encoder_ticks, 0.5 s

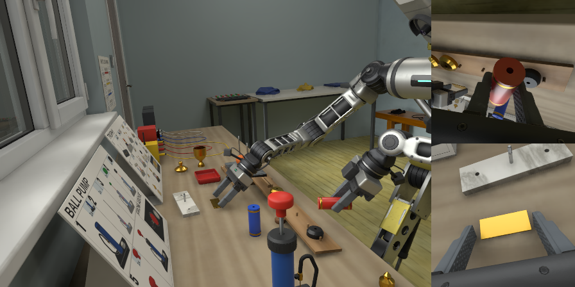R joints 32 36 -34 79 -164 52 40, 624 -333 18, 73 -14 -67, -20 -98 0, 77. L joints 60 34 -79 114 -132 61 -130, 435 -4 84, 37 -48 -80, 55 80 -22, 29. Torso joints 338. Base. Camera 994 579 463, -37 -90 -25, -91 40 -8
2414,2454,1665,2951,185,2643,2508,77,2731,2433,1153,3349,548,2742,572,29,338,0,0,2048

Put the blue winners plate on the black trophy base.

2416,2454,1664,2951,188,2647,2505,0,2686,2443,1226,3343,559,2738,755,19,338,0,0,2048
